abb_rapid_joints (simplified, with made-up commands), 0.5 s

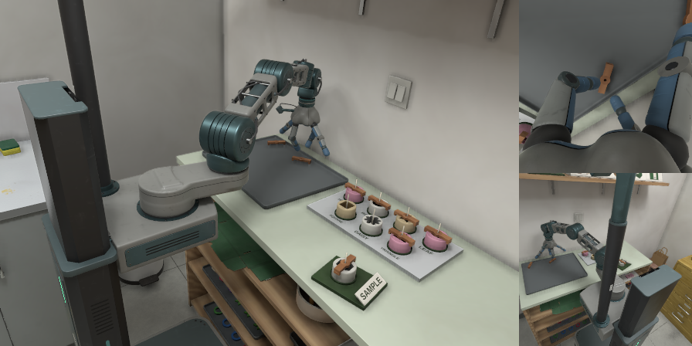R joints 9 -36 61 48 0 71 25, 695 216 75, 0 0 -100, 100 5 0, 32, tips 0 -25 157, 124 0 138, 0 25 158, -124 0 138. Torso joints 590. Base. Camera -273 -868 713, 51 72 -47, 82 -57 3
MoveAbsJ [9.1,-36.1,61.2,48.0,-0.5,70.8,24.6], v10, fine, tool0;
g_MoveTo 31.5;
Set_thumb [0.0,-25.1,157.5];
Set_index [123.7,0.0,138.5];
Set_middle [0.0,25.4,157.7];
Set_ring [-123.7,0.0,138.1];
Set_torso [590.4];
Set_base [0.0,0.0,0.0];

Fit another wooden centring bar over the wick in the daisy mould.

MoveAbsJ [9.0,-36.1,64.3,48.9,-0.3,66.7,25.0], v80, fine, tool0;
g_MoveTo 29.0;
Set_thumb [0.0,-22.6,157.5];
Set_index [123.7,0.0,138.3];
Set_middle [0.0,22.9,157.7];
Set_ring [-123.8,0.0,138.0];
Set_base [0.2,0.0,0.0];
